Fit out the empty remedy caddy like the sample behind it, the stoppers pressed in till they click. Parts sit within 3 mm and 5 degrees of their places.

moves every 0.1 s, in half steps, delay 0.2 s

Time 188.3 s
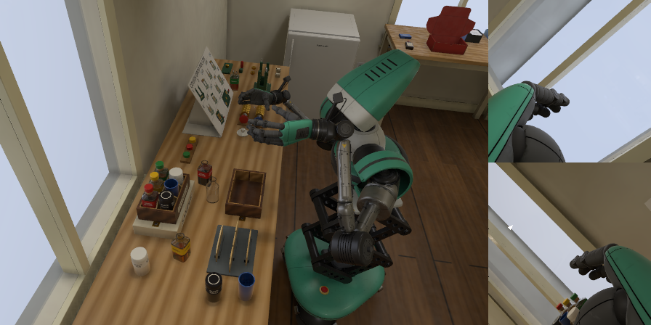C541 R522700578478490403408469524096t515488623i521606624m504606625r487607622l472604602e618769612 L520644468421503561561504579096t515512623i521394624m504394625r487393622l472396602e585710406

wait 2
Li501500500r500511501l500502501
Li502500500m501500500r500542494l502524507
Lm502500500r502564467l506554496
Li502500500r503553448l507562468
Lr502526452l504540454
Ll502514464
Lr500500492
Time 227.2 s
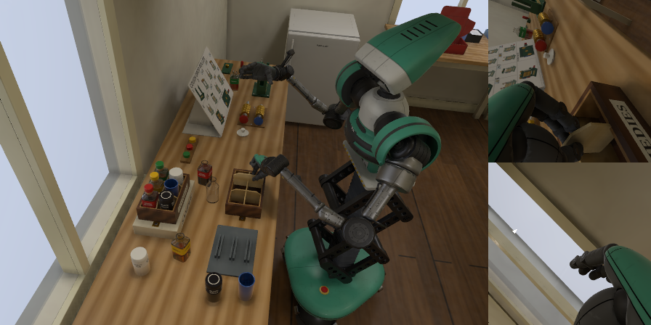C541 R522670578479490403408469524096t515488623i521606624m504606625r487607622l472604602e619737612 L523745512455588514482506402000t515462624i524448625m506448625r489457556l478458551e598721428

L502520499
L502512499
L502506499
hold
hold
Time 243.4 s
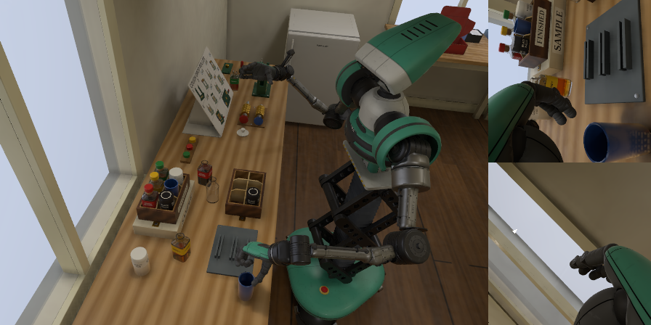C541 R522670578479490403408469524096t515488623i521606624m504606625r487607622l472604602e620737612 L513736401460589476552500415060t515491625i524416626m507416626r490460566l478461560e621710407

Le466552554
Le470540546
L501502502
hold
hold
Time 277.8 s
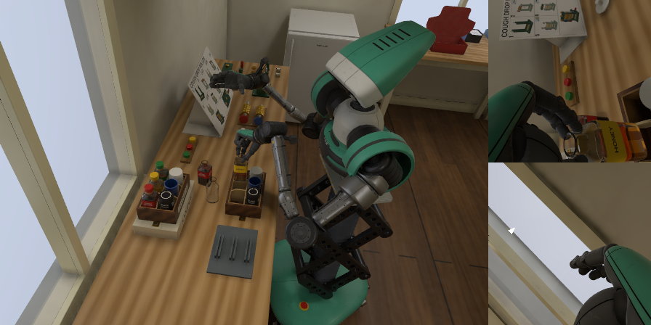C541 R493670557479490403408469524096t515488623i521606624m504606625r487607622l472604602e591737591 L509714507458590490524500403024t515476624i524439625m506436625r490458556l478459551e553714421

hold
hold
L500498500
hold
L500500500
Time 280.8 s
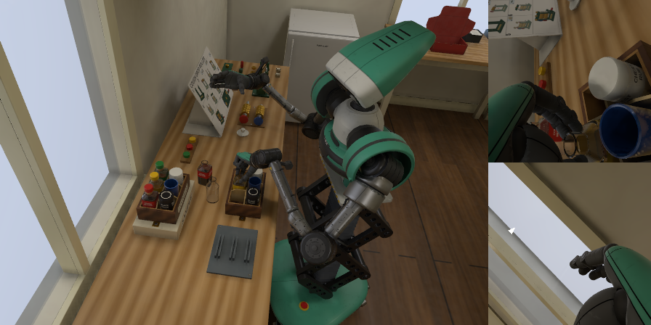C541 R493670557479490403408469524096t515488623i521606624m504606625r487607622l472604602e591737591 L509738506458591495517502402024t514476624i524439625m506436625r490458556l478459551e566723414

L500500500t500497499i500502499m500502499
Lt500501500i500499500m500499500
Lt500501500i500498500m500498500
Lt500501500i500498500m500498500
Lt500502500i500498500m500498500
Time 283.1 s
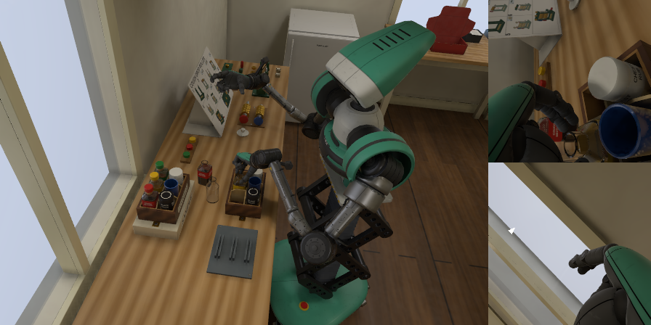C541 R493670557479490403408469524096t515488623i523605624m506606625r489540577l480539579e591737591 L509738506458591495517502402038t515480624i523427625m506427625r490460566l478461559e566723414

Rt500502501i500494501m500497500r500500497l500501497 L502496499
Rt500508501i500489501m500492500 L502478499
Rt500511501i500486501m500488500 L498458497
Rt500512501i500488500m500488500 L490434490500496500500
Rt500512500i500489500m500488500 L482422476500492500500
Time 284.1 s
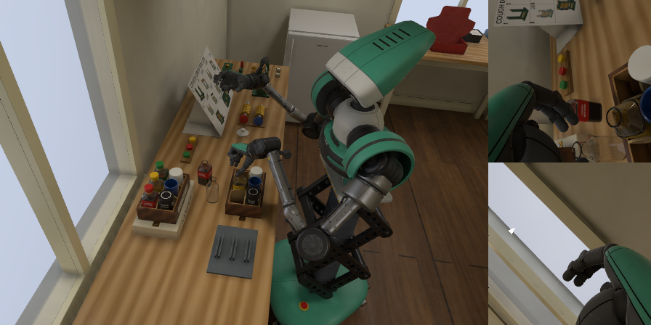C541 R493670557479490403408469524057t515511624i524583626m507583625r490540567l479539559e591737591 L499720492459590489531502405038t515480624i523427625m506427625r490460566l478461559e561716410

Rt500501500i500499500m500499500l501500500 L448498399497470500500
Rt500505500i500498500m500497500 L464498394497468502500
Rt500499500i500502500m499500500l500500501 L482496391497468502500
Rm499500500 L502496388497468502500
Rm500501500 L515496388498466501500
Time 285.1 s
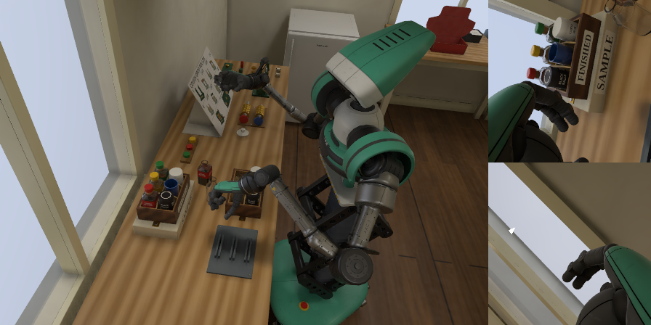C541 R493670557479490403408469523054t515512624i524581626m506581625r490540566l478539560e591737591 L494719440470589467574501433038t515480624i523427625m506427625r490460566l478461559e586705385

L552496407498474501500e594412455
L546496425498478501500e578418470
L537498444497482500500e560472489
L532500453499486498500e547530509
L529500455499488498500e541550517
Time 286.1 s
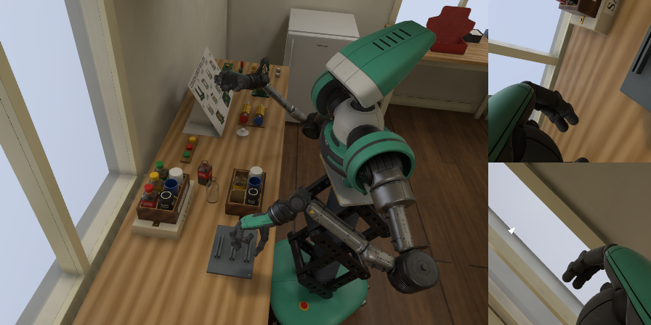C541 R494670557479490403408469524054t515512624i524581626m506581625r490540566l478539560e591737591 L512719409481588457591500459038t515480624i523427625m506427625r490460566l478461559e614697379

hold
hold
R502494499497498500500
R502486496490496500500
R504472492482492499500e491498502
R507458490473486498500e489496506
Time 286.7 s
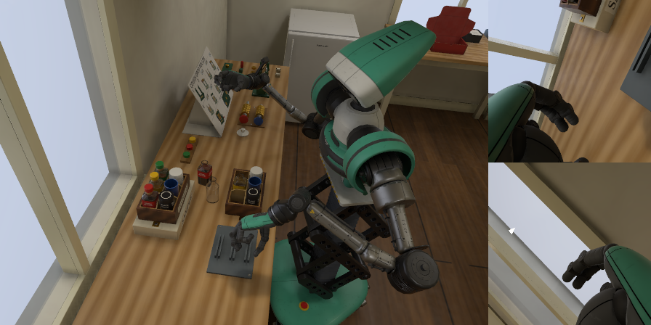C541 R494669557480488403408469523054t515512624i524581626m506581625r490540566l478539560e591737590 L512719409481588457591500460038t515480624i523427625m506427625r490460566l478461559e614697379

R509446488465480497500e482496506
R511438491455474497500e478498501
R512430493447470493500e476498501
R512422499441464489500e471496502
R510420503435458484500e467494503
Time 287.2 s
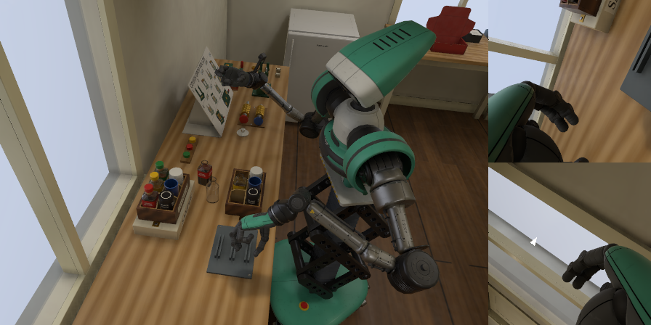C541 R497653555497456410403479514054t515512624i524581626m506581625r490540566l478539560e586736591 L512719409481588457591500460038t515480624i523427625m506427625r490460566l478461559e614697379

R505420509430450481500e465492504
R498426514425444474500e464490502
R486432518426438469500e461488502
R475444517424432463500e460486503
R461456512423428456500e458484504
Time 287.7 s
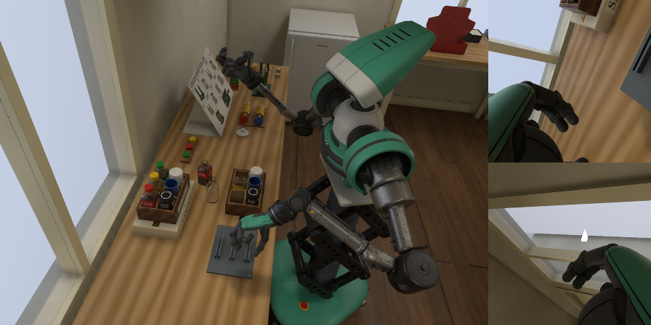C541 R498632559514411457403496475054t515512624i524581626m506581625r490540566l478539560e577734592 L512719409481588457591500459038t515480624i523427625m506427625r490460566l478461559e614697379

R446472501425422449500e458482504
R435486487428418442500e456478506
R428502469431416437500
R427520448435414432500
R430534425440414425500e460472508
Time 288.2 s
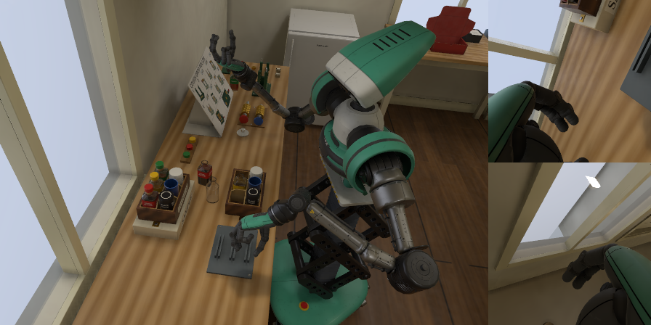C541 R482625560475405519442499418054t515512624i524581626m506581625r490540566l478539560e566729593 L512719409481588457591500460038t515480624i523427625m506427625r490460566l478461559e614697379

R437550405446416420500
R452566388454418414500
R464584381463426410500e467466513
R478604383475434405500e469468512
R496620387487442401500
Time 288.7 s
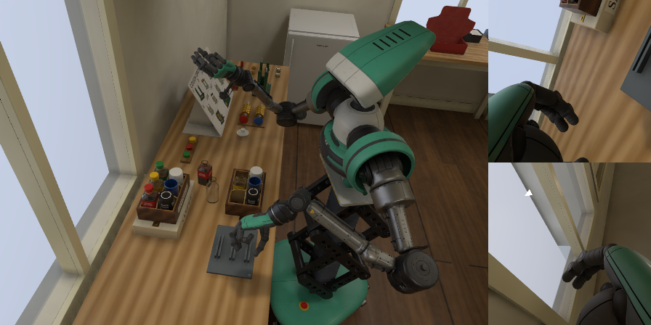C541 R466639538414451513498478403054t515512624i524581626m506582625r490540566l478539560e556722594 L512719409481588457591500460038t515480624i523427625m506427625r490460566l478461559e614697379

R519626397497448401500
R541622413504454404500
R558620438511460409500e482464516
R556614475519472417500e487460523
R537600525529490430500
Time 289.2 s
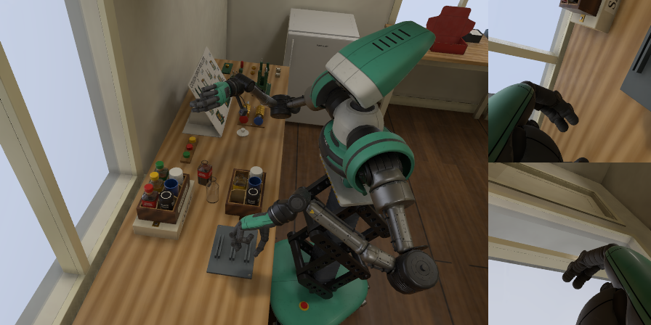C541 R471676509414540468517463408054t515512624i524581626m506582625r490540566l478539560e550714597 L512719409481588457591500460038t515480624i523427625m506427625r490460566l478461559e614697379

R516584563536504445500
R507568581537510456500
R504554580533512464500
R506540574528512468500
R508530562523512475500
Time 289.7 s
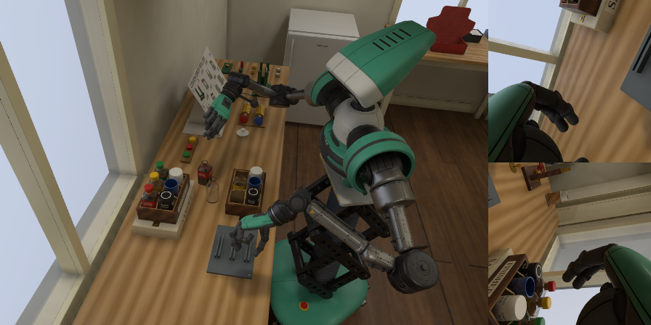C541 R477698523443581486503485401054t515512624i524581626m506582625r490540566l478539560e550705605 L512719409481588457591500460038t515480624i523427625m506427625r490460566l478461559e614697379

R509520548518510481500
R507512535513506487500
R503506520507504492500
hold
R501500502
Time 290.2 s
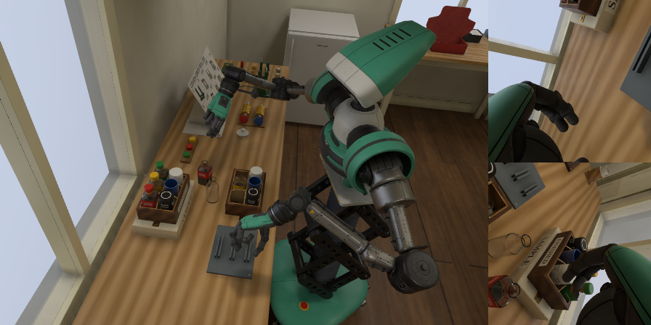C541 R479704535456590502494500400054t515512624i524581626m506582625r490540566l478539560e551701608 L512719409481588457591500460038t515480624i523427625m506427625r490460566l478461559e614697379

hold
hold
R495522491
R489548483
R483578475
R480592470
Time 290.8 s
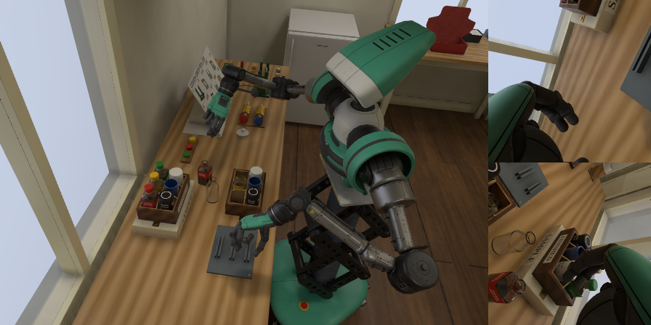C541 R479707534456590503494500400054t515512624i524581626m506582625r490540566l478539560e551702607 L512719409481588457591500460038t515480624i523427625m506427625r490460566l478461559e614697379

R481592469500498500500
R485578474
R488558481
R492542486
R497520492501500502500
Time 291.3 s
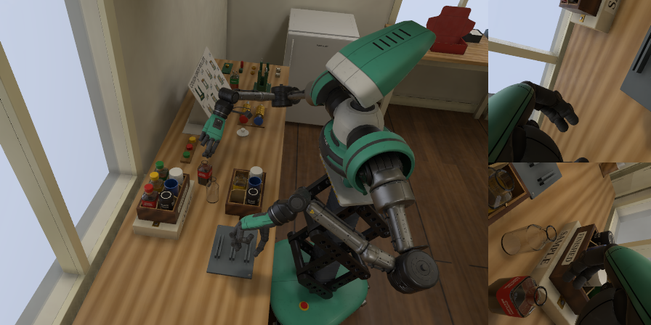C541 R474728527457590502494500400054t515512624i524581626m506582625r490540566l478539560e552710603 L512719409481588457591500460038t515480624i523427625m506427625r490460566l478461559e614697379

hold
hold
hold
hold
R500510500t500503500i500497500m500497500
R500520497t500505500i500495500m500495500
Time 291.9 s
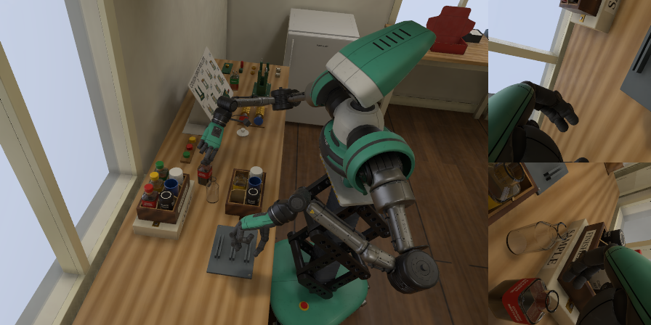C541 R473731526456590503494500400054t515512624i524581626m506582625r490540566l478539560e552711602 L512719409481588457591500460038t515480624i523427625m506427625r490460566l478461559e614697379

R500526497m500495500
R500526497t500505500i500495500m500495500
R500524497i500497500m500498500
R500518497t500512498i499494499m500494499r500501498l501500498
R502510499t500501500i500498500m500498500r500500501l501500500
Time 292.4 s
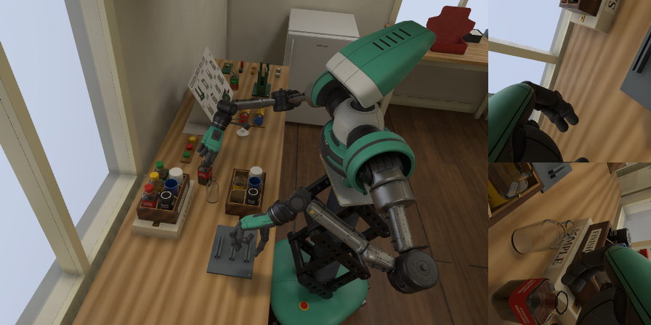C541 R473737525456590503494500400043t515518625i524576626m506575625r490540566l478539560e553713601 L512719409481588457591500460038t515480624i523427625m506427625r490460566l478461559e614697379

Ri500501500m501500500r500500501
Rm500502500
Ri500501500
Rt500503500i500497500m500497500
Rt500506500i500495500m500496500
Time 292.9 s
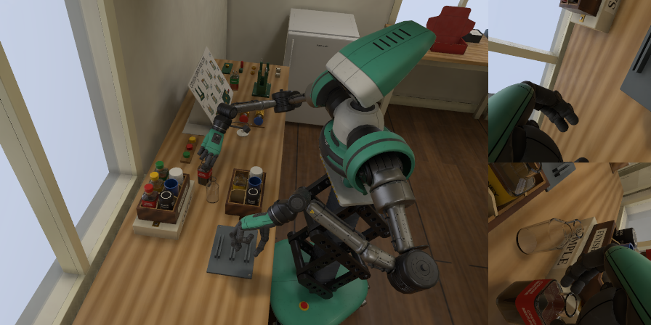C541 R473739525456590503494500400040t515520624i524574625m506574625r490540566l479539560e554713601 L512719409481588457591500460038t515480624i523427625m506427625r490460566l478461559e614697379

Ri500495500m500496500
Rt500505500i500495500m500495500
Rt500504500i500495500m500496500
Rt500504500i500499500m500495500
Rt499504500i500501500m500495500
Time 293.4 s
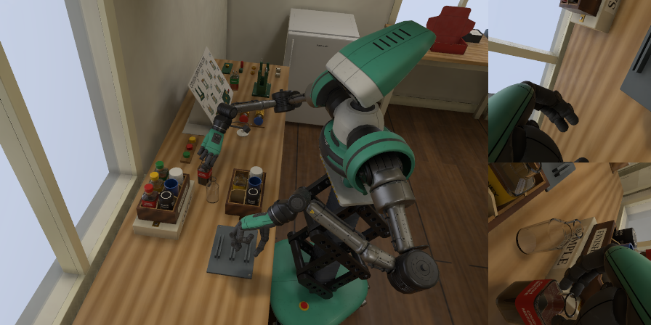C541 R473739525456590503494500400026t516527625i524567626m506568625r490540566l479539560e554713601 L512719409481588457591500460038t515480624i523427625m506427625r490460566l478461559e614697379

Rt500503499i500497499m500499499
Rt500508498i500494499m500497499r500500498l500500498
Rt501509497m500496498r500500497
R500496500t500507498i499496499m500496499l500500497
R500478500t501508498i499496499r500500497
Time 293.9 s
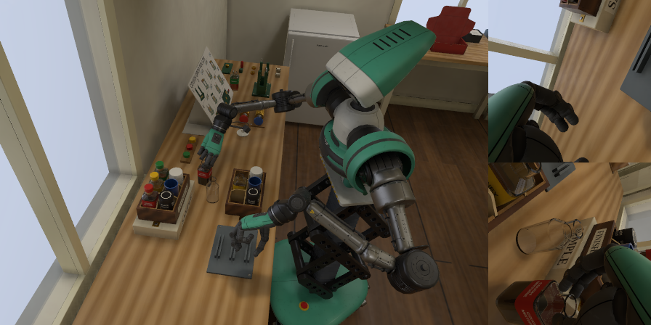C541 R473739525456590503494500400024t515528624i524567625m507567625r490540565l479539558e554713601 L512719409481588457591500460038t515480624i523427625m506427625r490460566l478461559e614697379

R500454500r500500497l501500497
R504426495t501510498i499495499m499495498
R510408490500498500500i499494499m499494498r500500497l501501498
R520400477500496500500t501512497r500500497l500500498
R530402467500494500500i499493499m500494498l500500498
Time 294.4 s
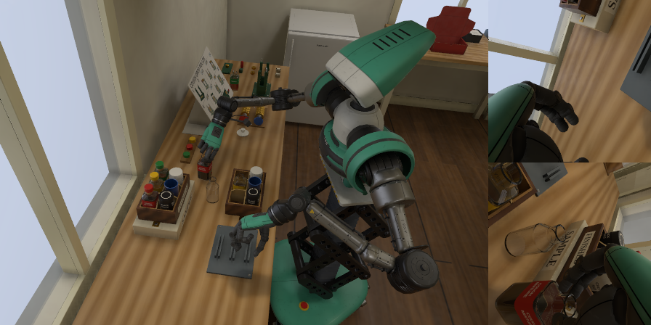C541 R475723524456590502495500400023t516528624i524566626m506566625r490540560l479540555e550710601 L512719409481588457591500460038t515480624i523427625m506427625r490460566l478461559e614697379

R545412453502492499500i499493498r500501497l500500498
R555424443502490499500l500501498
R566438432500488500500
R573448424500486500500
R576462422500486500500r499501499l500501499
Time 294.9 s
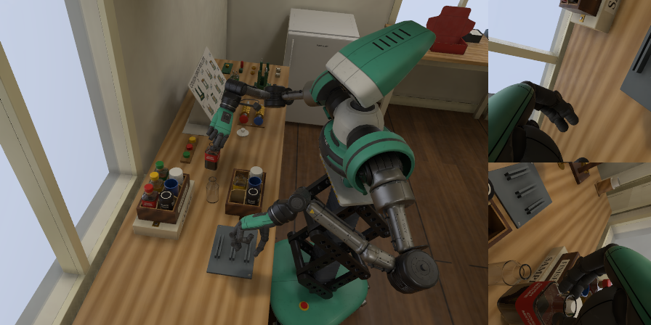C541 R488704510456590499504501400023t516528624i524566625m506566625r491541557l479541552e542704595 L512719409481588457591500460038t515480624i523427625m506427625r490460566l478461559e614697379

R573478424500486500500
R567504433500486500500
R557528443500488500500t500512497r500502500
R539546462499492498500
R521550479
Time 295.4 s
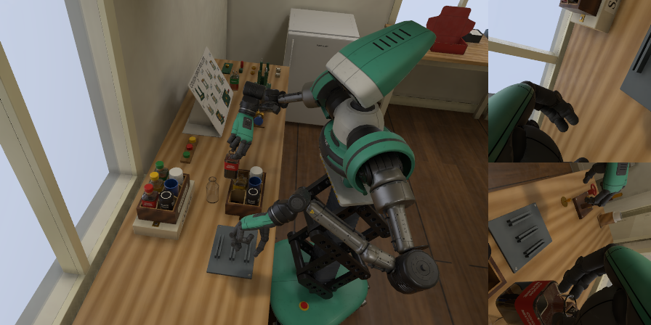C541 R504703494456590495514502401023t516528624i524566625m506566625r490542556l478542551e536705586 L512719409481588457591500460038t515480624i523427625m506427625r490460566l478461559e614697379

R508542494
R504530499
R501516502
hold
R500498500
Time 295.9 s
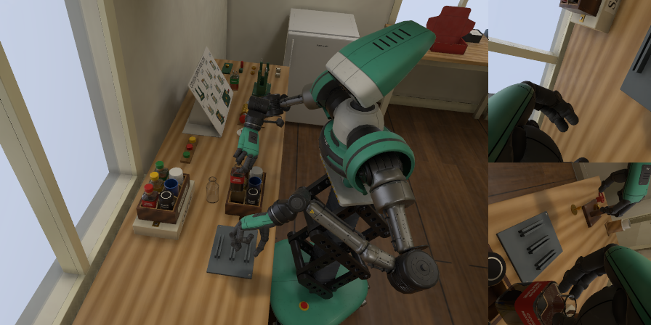C541 R507713491457590494516501401023t515528624i524566625m506566625r490543556l478542551e540710586 L512719409481588457591500460038t515480624i523427625m506427625r490460566l478461559e614697379

hold
R500502500
R502518499500502500500
R502536496
R502542496502504499500
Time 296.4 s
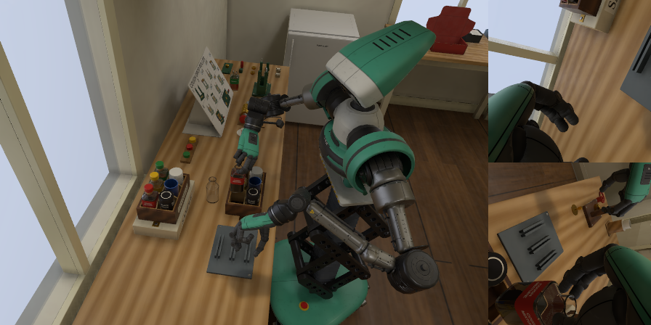C541 R507715491457590494515501401023t515528624i524566625m506566625r490543556l478542551e540710587 L512719409481588457591500460038t515480624i523427625m506427625r490460566l478461559e614697379

R502540499
R503538500
R503538500
R503544500
R501550502
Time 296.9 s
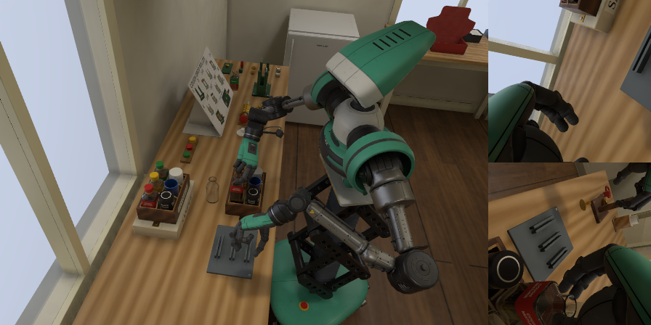C541 R507726490457590496514502401023t515528624i524566625m506566625r490543556l478542551e544714588 L512719409481588457591500460038t515480624i523427625m506427625r490460566l478461559e614697379

R501548502
R501536502
R502518499
hold
hold
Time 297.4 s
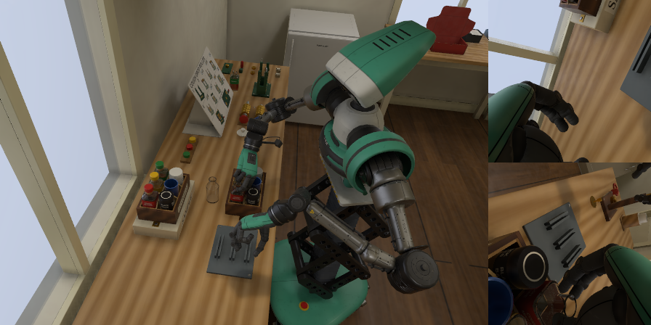C541 R507735491457590496513502401023t515528624i524566625m506566625r490543556l478542551e548717590 L512719409481588457591500460038t515480624i523427625m506427625r490460566l478461559e614697379

R501498502
hold
R500502500499500498500
R499504498500500497500
R499506498
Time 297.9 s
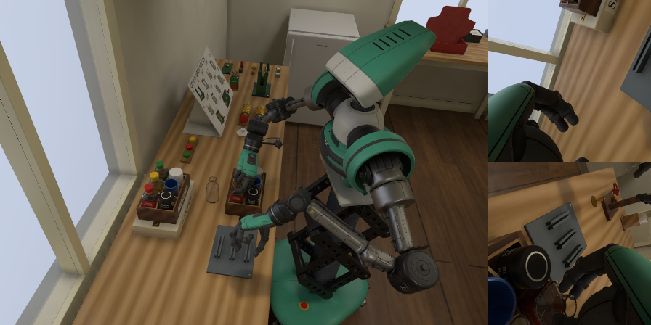C541 R507736490458591495513501401023t515528624i524566625m506566625r490543556l478542551e548717590 L512719409481588457591500460038t515480624i523427625m506427625r490460566l478461559e614697379

R500506500
hold
hold
hold
R500500500t501506499i500497500m500497499
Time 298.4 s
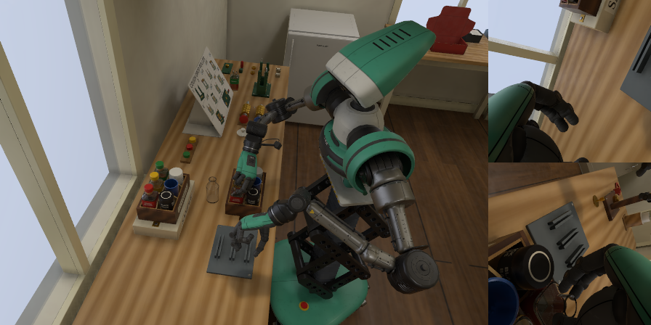C541 R507737490459591496513502401023t515528624i524566625m506566625r490543556l478542551e548718590 L512719409481588457591500460038t515480624i523427625m506427625r490460566l478461559e614697379

Rt499500500i500499500m500499500
Rt500499500i500501500m500501500
Rt500499500i500502500m500502500
Rt500499500i500503500m500503500
Rt500498500i500503500m500503500
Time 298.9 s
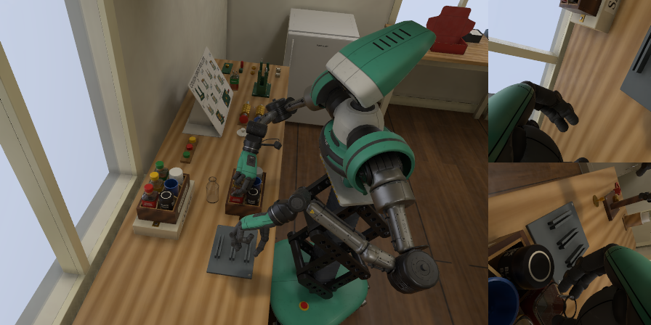C541 R507737490458591496513502401026t515526625i524567626m506567625r490543556l478542551e548718590 L512719409481588457591500460038t515480624i523427625m506427625r490460566l478461559e614697379

R500500500t500493500i500506500m500505500r500498503l500500502
Rt501493499r500499503l500499503
Rt500496500r500498507l501498506
hold
Rt500501500r500500504l500500503
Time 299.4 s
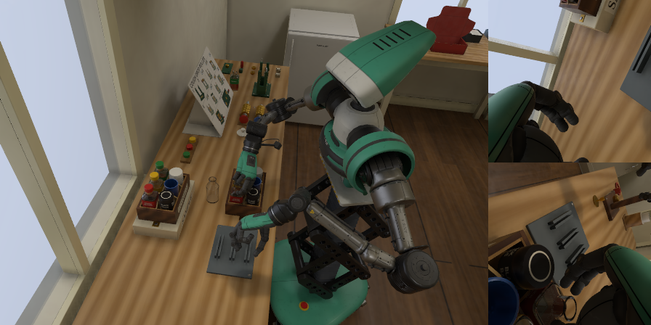C541 R507737490458591496513502401039t515519624i524573626m506573625r490542560l478540554e548718590 L512719409481588457591500460038t515480624i523427625m506427625r490460566l478461559e614697379

Rr500500502l500500502
Rr500500502l500500502
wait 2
R500482500t500495500i500505500m500506500r500499501l500500501
R500464500t500492500i500508500m500508500
R500450500
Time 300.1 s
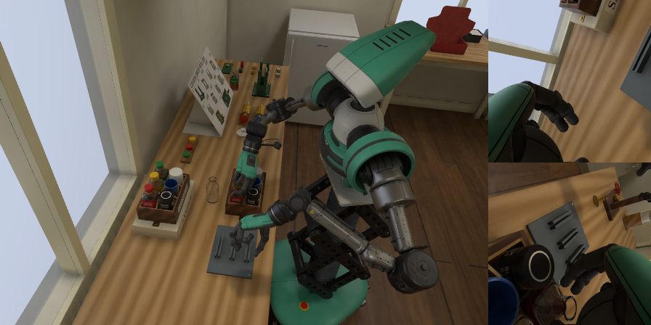C541 R507735490458591496514502401043t515518624i524576626m506576625r490540566l478539559e548717590 L512719409481588457591500460038t515480624i523427625m506427625r490460566l478461559e614697379

R500448500m500504500
R499452498
R500462500
R500478500
hold
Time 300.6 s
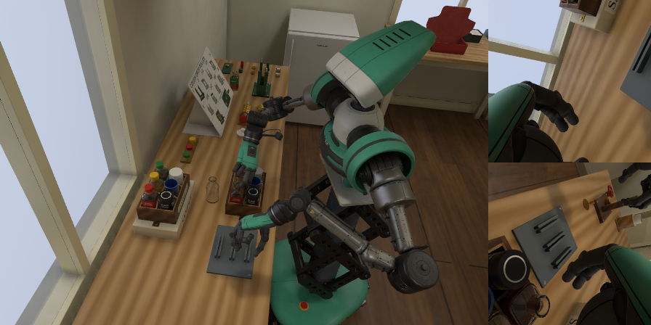C541 R507724490458591496514502401054t515512624i524581626m506581625r490540566l478540559e544714588 L512719409481588457591500460038t515480624i523427625m506427625r490460566l478461559e614697379

R500500500
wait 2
B499494500
B496483500
B493471500
B490461500
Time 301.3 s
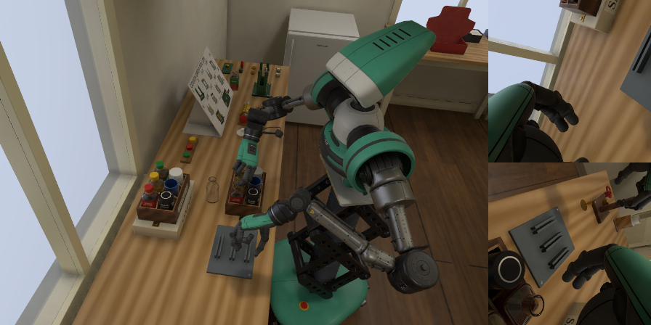C541 R507723491459591496514502401054t515512624i524581626m506581625r490540566l478540559e543714590 L512719409481589458591500459038t515480624i523427625m506427625r490460566l478461559e614697381

B489455500
B488451500
B488452500
B489456500
B491464500
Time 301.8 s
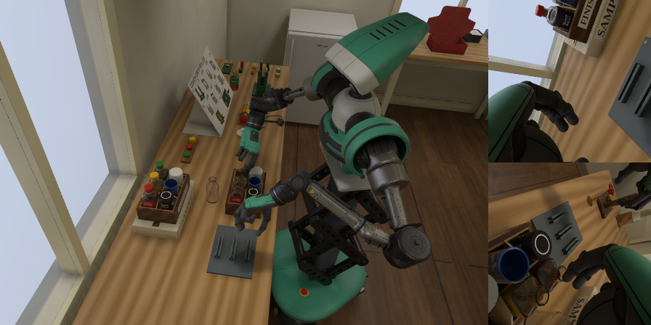C541 R510723514458591496513502401054t515512624i524581626m506581625r490540566l478540559e547714613 L515719432481588457591500459038t515480624i523427625m506427625r490460566l478461559e617697404

B494474500
B497486500
hold
hold
L500502493
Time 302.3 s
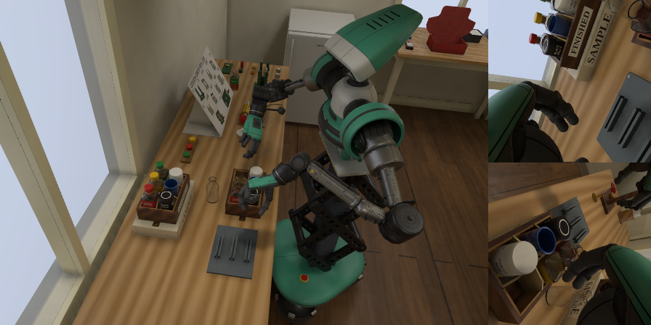C541 R512723529458591495514501401054t515512624i524581626m506581625r490540566l478540559e548714625 L517719447481588457591500460038t515480624i523427625m506427625r490460566l478461559e619697416

hold
hold
hold
hold
hold
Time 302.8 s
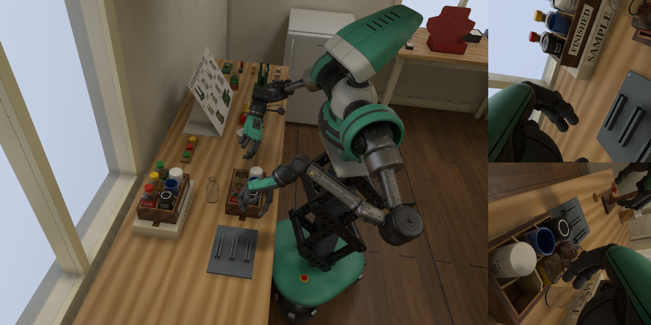C541 R512723528458591496513502401054t515512624i524581626m506581625r490540566l478540559e548714625 L517719446481588457591500459038t515480624i523427625m506427625r490460566l478461559e619697416

hold
hold
Re502506496
Re513532477
R502498499e526556455
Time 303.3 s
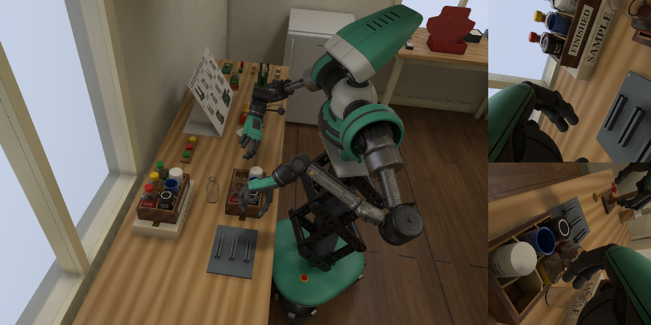C541 R512723528458591496514502401054t515512624i524581626m506581625r490540566l478540559e548714625 L517719446481588457591500460038t515480624i523427625m506427625r490460566l478461559e619697416

R502498496e537566439
Re539564432
Re542558427
Re543552422
R502496499e543544419
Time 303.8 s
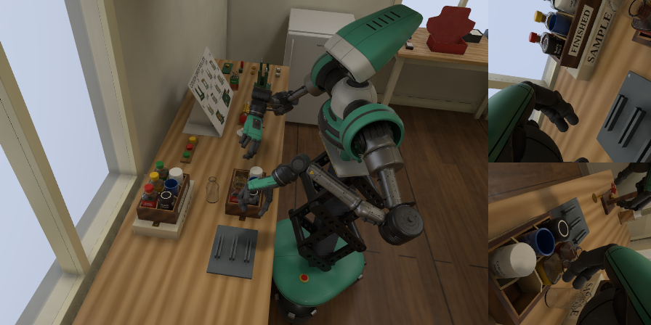C541 R512723527459591496513501401054t515512624i524581626m506581625r490540566l478540559e557729610 L517719446481588457591500460038t515480624i523427625m506427625r490460566l478461559e619697416

Re543536419
Re529522442
hold
hold
R498500501500498500500
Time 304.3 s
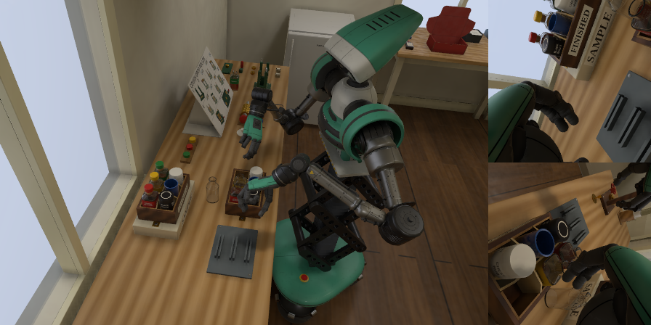C541 R512723528459591496513501401054t515512624i524581626m506581625r490540566l478540559e566737595 L517719446481588457591500460038t515480624i523427625m506427625r490460566l478461559e619697416

R500500500
R499500506500500500500
R497500525500506500500e496496538
R491502555500510500500e493488576
R486502584500514500500e505488592
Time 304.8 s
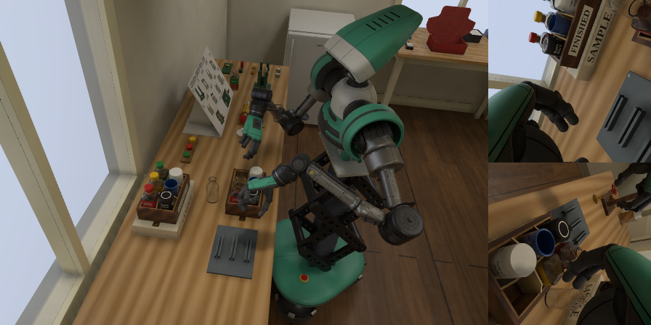C541 R512723528459591496513502401054t515512624i524581626m506581625r490540566l478540559e565736598 L517719446481588457591500459038t515480624i523427625m506427625r490460566l478461559e619697416

R485502605498516501500
R484502613500518500500
R484504613500520500500
R482504612500520500500e542500551
R482504612500520500500e543500543
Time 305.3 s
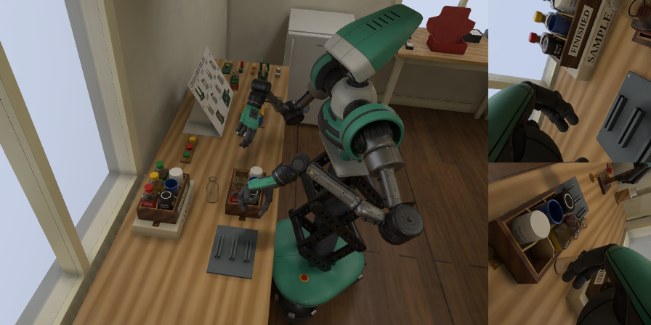C541 R508724555458591502498501400054t515512624i524581626m506581625r490540566l478540559e571735618 L517719446481588457591500459038t515480624i523427625m506427625r490460566l478461559e619697416

R482504612502518499500e539498538
R482502612502518499500e536496538
R484504613501520502500e536494533
R485504612501520502500e535496529
R485504612500520500500e531494524
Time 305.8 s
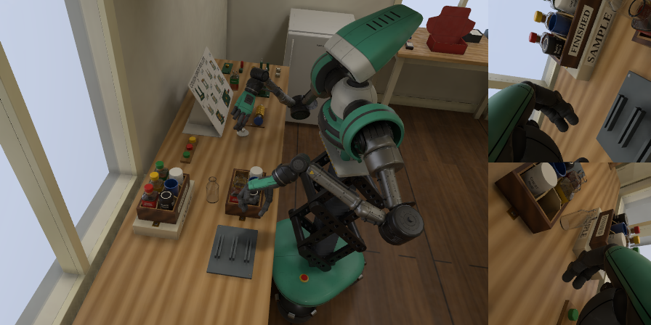C541 R504725581459591508483501401054t515512624i524581626m506581625r490540566l478540560e582734628 L517719446481589457591500459038t515480624i523427625m506427625r490460566l478461559e619697416

R487502611502520499500e526492521
R488502613502520499500e522492519
R489504614503518500500e519492518
R491504613501518502500e516492518
R491504613501520502500e511492517
